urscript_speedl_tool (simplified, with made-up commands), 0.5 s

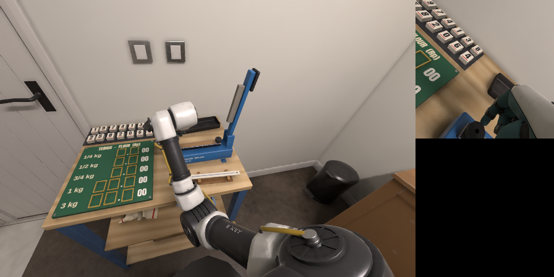R -113 450 469, 0 100 0, -40 0 92, 16, tips 13 26 124, 16 69 125, 7 43 74, -10 41 66, -21 39 60. Base. Head -35 37. Camera 555, 4 67 74, 100 -5 0

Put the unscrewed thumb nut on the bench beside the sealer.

speedl(in_tool([0.007, 0.000, 0.000, 0.00, 0.00, 0.00]), a=5)
rq_move(211)
set_thumb([0.002, 0.003, 0.000])
set_index([0.000, -0.003, 0.000])
set_middle([0.000, 0.000, 0.000])
set_ring([0.000, 0.000, 0.000])
set_little([0.000, 0.000, 0.000])
set_base([0.000, 0.000, 0.000])
set_head([0.00, 0.00])
